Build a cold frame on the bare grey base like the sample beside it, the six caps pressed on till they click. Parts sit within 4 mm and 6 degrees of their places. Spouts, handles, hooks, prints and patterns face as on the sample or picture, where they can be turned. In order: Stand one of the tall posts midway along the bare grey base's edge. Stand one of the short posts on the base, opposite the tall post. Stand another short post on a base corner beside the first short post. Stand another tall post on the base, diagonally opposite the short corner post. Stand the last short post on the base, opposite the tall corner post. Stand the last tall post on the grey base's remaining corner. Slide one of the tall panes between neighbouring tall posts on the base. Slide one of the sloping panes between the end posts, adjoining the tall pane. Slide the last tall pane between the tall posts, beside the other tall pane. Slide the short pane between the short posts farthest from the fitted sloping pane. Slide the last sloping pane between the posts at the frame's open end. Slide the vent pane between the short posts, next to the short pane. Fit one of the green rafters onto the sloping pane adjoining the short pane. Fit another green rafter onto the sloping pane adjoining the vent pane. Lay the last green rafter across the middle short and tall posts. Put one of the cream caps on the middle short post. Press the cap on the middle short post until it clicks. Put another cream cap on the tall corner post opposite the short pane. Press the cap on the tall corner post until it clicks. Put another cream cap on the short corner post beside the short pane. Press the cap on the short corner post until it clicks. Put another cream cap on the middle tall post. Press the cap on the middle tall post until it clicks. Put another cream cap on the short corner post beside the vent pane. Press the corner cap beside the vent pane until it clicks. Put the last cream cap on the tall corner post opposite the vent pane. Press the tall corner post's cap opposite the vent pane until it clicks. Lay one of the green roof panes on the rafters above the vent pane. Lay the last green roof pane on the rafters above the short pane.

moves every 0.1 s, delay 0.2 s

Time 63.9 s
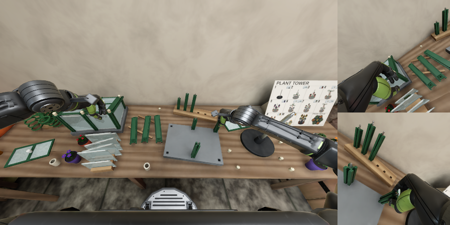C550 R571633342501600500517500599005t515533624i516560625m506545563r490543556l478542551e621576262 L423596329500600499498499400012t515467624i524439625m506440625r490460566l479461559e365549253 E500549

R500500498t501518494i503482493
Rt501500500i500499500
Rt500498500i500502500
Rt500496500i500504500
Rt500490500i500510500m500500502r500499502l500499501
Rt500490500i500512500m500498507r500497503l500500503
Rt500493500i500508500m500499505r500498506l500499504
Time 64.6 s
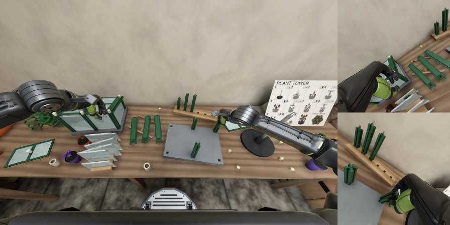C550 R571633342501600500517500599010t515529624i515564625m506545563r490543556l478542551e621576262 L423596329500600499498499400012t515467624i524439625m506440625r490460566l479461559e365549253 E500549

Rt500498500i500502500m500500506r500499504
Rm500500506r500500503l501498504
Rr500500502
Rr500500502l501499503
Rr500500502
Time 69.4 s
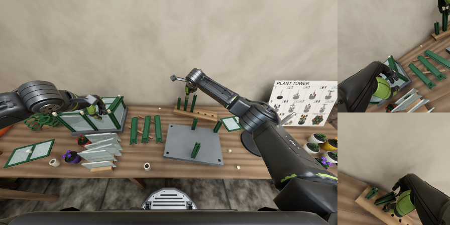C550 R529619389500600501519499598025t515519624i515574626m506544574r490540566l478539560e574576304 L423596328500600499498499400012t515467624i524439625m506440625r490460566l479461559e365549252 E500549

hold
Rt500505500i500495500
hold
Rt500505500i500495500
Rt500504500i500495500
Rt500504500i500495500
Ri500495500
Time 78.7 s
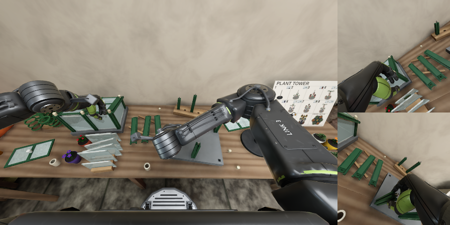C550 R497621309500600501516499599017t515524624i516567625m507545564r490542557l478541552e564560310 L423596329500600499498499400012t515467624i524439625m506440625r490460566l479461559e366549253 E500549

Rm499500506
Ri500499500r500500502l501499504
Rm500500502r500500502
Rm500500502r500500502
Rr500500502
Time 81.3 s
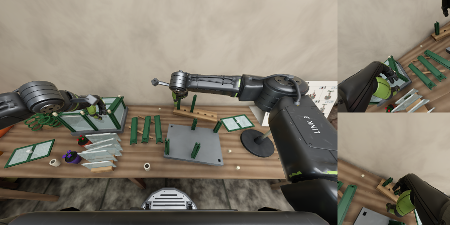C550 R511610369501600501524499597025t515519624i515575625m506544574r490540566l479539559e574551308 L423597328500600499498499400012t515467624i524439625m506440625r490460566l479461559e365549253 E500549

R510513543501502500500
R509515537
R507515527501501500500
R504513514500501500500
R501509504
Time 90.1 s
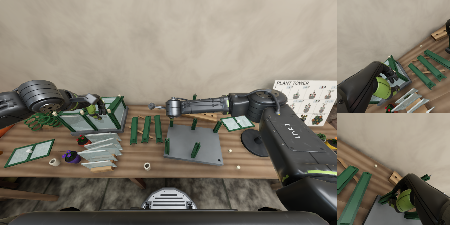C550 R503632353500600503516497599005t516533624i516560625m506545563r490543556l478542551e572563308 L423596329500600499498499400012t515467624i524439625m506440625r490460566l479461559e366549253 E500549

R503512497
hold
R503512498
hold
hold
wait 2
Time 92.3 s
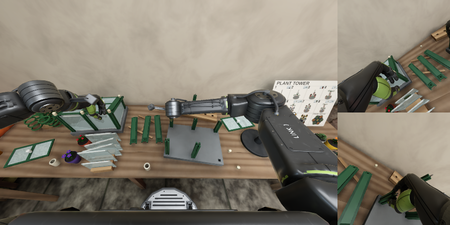C550 R503632353500600503516497599007t516531624i516562626m506545563r490543556l478542551e572563308 L423596328500600499498499400012t515467624i524439625m506440625r490460566l479461559e366549253 E500549

Ri500511499m500500504r500496505l500499503
Rt500494500i500507500m500500505r500499505l501498506
Rt500499500i500501500m500500506r500499503l500499503
Rr500500502l500500503
Ri500499500m500499505r500500502l500500502
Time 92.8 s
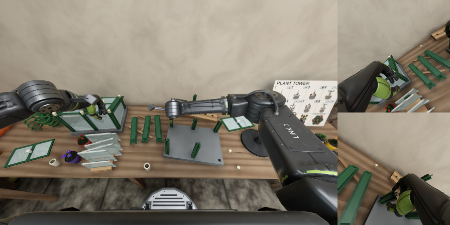C550 R503632353500600503516497599023t515521624i515573625m506545568r490541561l478540556e572563308 L423596328500600499498499400012t515467624i524439625m506440625r490460566l479461559e365549253 E500549

Rm500500502r500500502
Rm500499501r500500502
Rt500498500i500502500m500500501r500500502l501500501
R501495500r500500502
R501490499r500500502
R501484499l500499501
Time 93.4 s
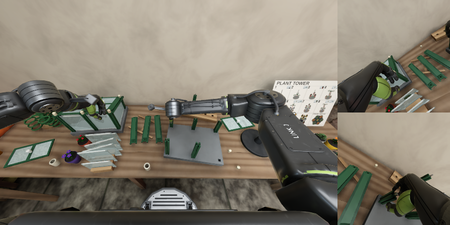C550 R503631353500600503516497599024t515520624i515574625m506544574r490541565l479540559e572563308 L423596328500600499498499400012t515467624i524439625m506440625r490460566l479461559e365549253 E500549

R501478499e502487501
R502474500e503482501
R503471501500501500500
R510470508
R520469516500502500500
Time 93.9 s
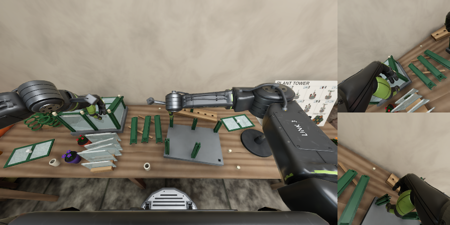C550 R504620353500600503517497599025t515519624i515574625m506544575r490540566l478539560e574556308 L423596328500600499498499400012t515467624i524439625m506440625r490460566l479461559e365549253 E500549

R529473523499503500500
R534479528499503500500
R535485530500503500500e515490494
R535488530
R536490530500502500500
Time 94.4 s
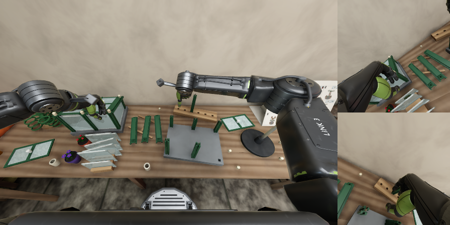C550 R519607366501600502522498598025t515519624i515574625m506544575r490540566l478539560e582549305 L423596328500600499498499400012t515467624i524439625m506440625r490460566l479461559e365549253 E500549

R537491531500503500500
R535495529
R532499525500502499500
R524503518500503500500
R513506510
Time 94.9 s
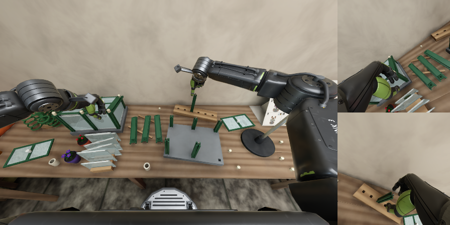C550 R538603382501600501526499597025t515519624i515574625m506544575r490540566l478539560e586549303 L423595328500600499498499400012t515467624i524439625m506440625r490460566l479461559e365549252 E500549

R506505504
R502502500
hold
hold
hold
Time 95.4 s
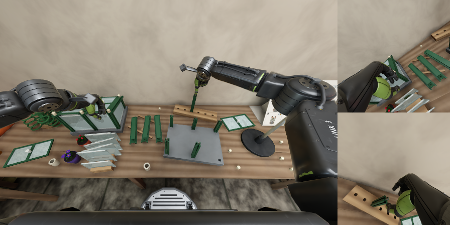C550 R541605385501600501527499596025t515519624i515574625m506544575r490540566l478539560e586550303 L423595328500600499498499400012t515467624i524439625m506440625r490460566l479461559e365549252 E500549

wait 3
R500504499e498500501
R500510498500501499500e497502501
R501516498e497506501
R501520498
R501518498
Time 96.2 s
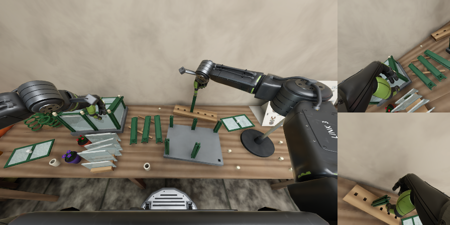C550 R541611385502600501528499596025t515519624i515574625m506544575r490540566l478539560e586552303 L423596328500600499498499400012t515467624i524439625m506440625r490460566l479461559e365549252 E500549

R501515498
R502512499
R501509499
R501504499
hold
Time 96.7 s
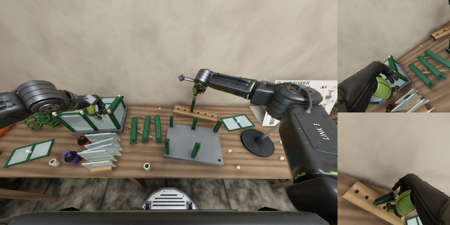C550 R541619385502600501528499596025t515519624i515574625m506544575r490540566l478539560e585556304 L423596328500600499498499400012t515467624i524439625m506440625r490460566l479461559e365549252 E500549

R501499499
hold
Rt500505500i500496500
hold
Ri500496500
Rt500504500i500496500
Ri500496500
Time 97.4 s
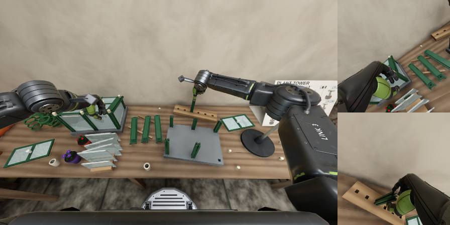C550 R541619385502600501528499596018t516524624i515571625m506544575r490540566l478539560e585557304 L423596328500600499498499400012t515467624i524439625m506440625r490460566l479461559e365549252 E500549

Rt500503500i500496500
Rt500503500i500496500
Rt500504500i500496500
Ri500496500
Rt499504500i500495500
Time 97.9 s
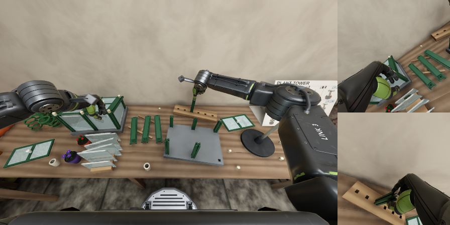C550 R541619385502600501528499596011t516528624i516565625m506544575r490540566l478539560e585557304 L423596328500600499498499400012t515467624i524439625m506440625r490460566l479461559e365549252 E500549

Rt499504500i500495500
Rt499499500i500497500
Rt501506498i501493498m500500499r500500499l501501499
Rt502514496i502487495m500500497r500500497l501500497
Rt503521493i503482493
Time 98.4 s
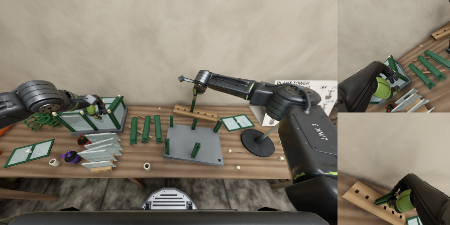C550 R541619385502600501528499596008t515529624i516561626m506544574r490540566l478539560e585557304 L423596328500600499498499400012t515467624i524439625m506440625r490460566l479461559e365549252 E500549

Rm500500497r500500497l501500497
Rt502520493i503482493m500500497r500500497l501501497
Rm500500497
Rm500500497r500500497l500500498
R501498499m500500497r500500497l500500498 L500499499
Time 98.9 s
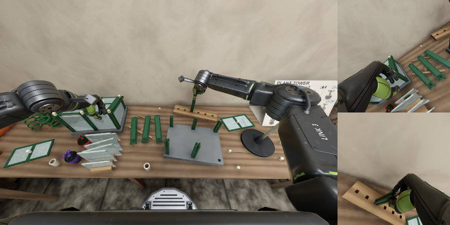C550 R541619385502600501528499596005t515532624i516560625m507544570r490540561l479540555e585557304 L423596328500600499498499400012t515467624i524439625m506440625r490460566l479461559e365549252 E500549

R501494499 L497503497500499500500
R501489499m500500497r500501497l500501498 L492509493500498500500
R501485499 L484518488501497500500
R501481498m500500497 L478525485501495500500
R502479494 L477530484500495500500
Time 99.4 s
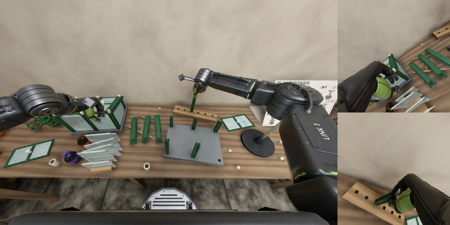C550 R541616385502600501528499596005t515532624i516560625m507544566r490541557l479540552e585555303 L419601326500600499501499400012t515467624i524439625m506440625r490460566l479461559e364551247 E500549

R505480488m500501498r499501499l500501499e511488495 L479531486500495500500
R511482477e521487489 L486525490501496500500
R515484467e527489485 L494515495501497500500
R516487465500500500500r500502499e527492483 L499506498
R514489469 L501501499
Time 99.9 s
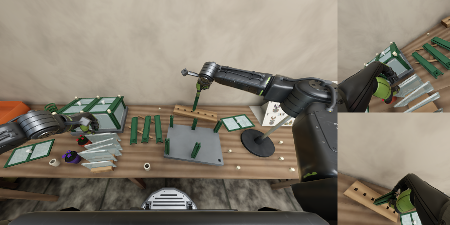C550 R545606376502600501528498596006t515532624i516560625m507545563r490542556l478541551e595549299 L410615320501600500509500400012t515467624i524439625m506440625r490460566l479461559e363553237 E500549

R510494477
R506495486500500500500
R503498493
hold
hold
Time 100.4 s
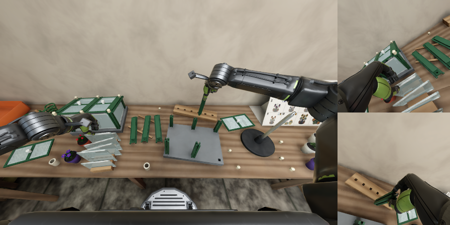C550 R549602366502600502528498596006t515532624i516560625m507545563r490543556l478542551e603547293 L409615321500600500510500400012t515467624i524439625m506440625r490460566l479461559e363553237 E500549

hold
hold
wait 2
L502504498499500501500
L504510498
L504514499
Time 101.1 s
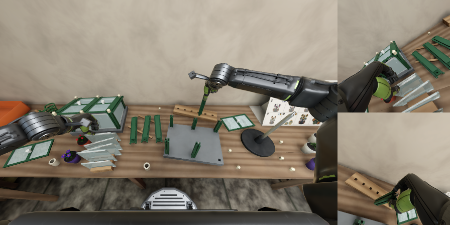C550 R549603365502600501528498596006t515532624i516560625m507545563r490543556l478542551e603547293 L409616320500600500509500400012t515467624i524439625m506440625r490460566l479461559e363553238 E500549

L502515499
L501513498
L501509498
hold
L501500499
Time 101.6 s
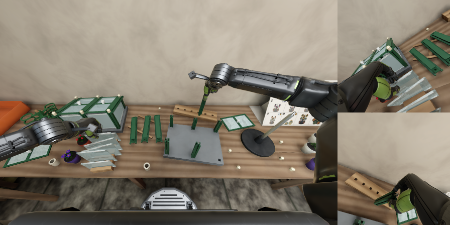C550 R549603365502600501528498596006t515532624i516560625m507545563r490543556l478542551e603547293 L410623320500600499509499400012t515467624i524439625m506440625r490460566l479461559e363554240 E500549

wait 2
L500499499t500495500i500505500m500504500
hold
Lt500495500i500505500m500504500
Lt500496500i500505500m500504500
Lt500496500i500505500m500504500
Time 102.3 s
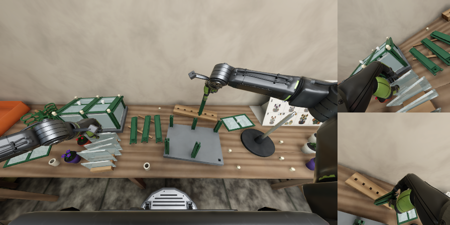C550 R549603365502600501528498596006t515532624i516560625m507545563r490543556l478542551e603547293 L410624320500600499510499400005t515463624i524443625m506443625r490460566l479461559e363554240 E500549

Lt500497500i500505500m500505500
Lt500496498i499503499m500501499
Lt501488495i498505497m500503497r500500498l500500498
Lt502480492i497508496m500506496r500500497
Lt503480492i497509496m499508496l501500497
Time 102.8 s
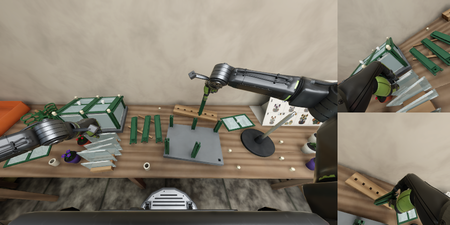C550 R549603365502600501528498596006t515532624i516560625m507545563r490543556l478542551e603547293 L410624320500600499510499400000t515462625i524447626m506446625r490460566l479461559e363554240 E500549

Lr500500497
Lt502482493i498510496r500500497l501499498
Ll500500498
Lr500500497l500500498
hold
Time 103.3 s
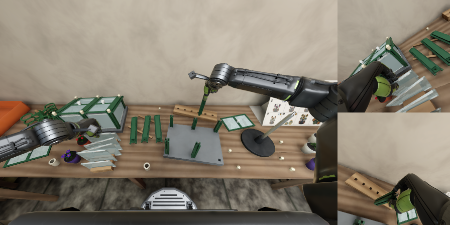C550 R549603365502600501528498596006t515532624i516560625m507545563r490543556l478542551e603547293 L410624320500600499510499400000t515459624i523447626m505446625r490460561l479460555e363554240 E500549

R501498498 L501497499r500499497l500499498
R501494497500499500500 L501493499
R501489493500497500500 L501487499
R501486482500495500500 L501482499r499499498l500499498
R501486470500494501500 L501479499
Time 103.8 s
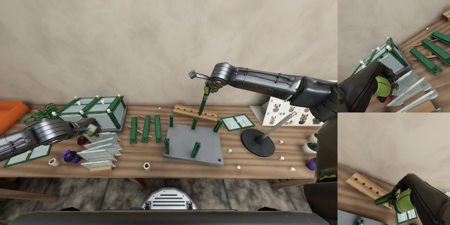C550 R549601364502600501526498597006t515532624i516560625m507545563r490543556l478542551e604546291 L410621320500600499510499400000t515459624i524447626m505446625r490459558l479459553e363553240 E500549

R501489460500493501500e519493481 L501477499500501500500
R502494455499492500500 L501473499r500498499
R502499453499492500500 L501464499500501500500
R501503453499492501500 L501455499
R500507458499492501500 L501449499500502500500
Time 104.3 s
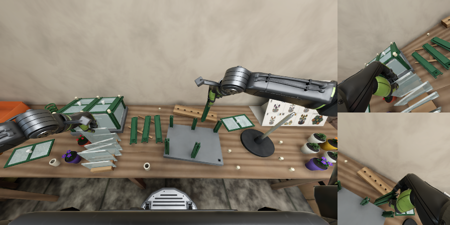C550 R549597343501600501513499599006t515532624i516560625m507545563r490543556l478542551e614545281 L410608320500600499508499400000t515459624i524447626m505446625r490457556l478459551e363553237 E500549

R501510466499493500500 L501448499
R501512478499495500500 L502447500500502500500
R500511490500497500500 L506448501500503500500
R500506497500499500500 L514452504
L523457507500502500500e505483532
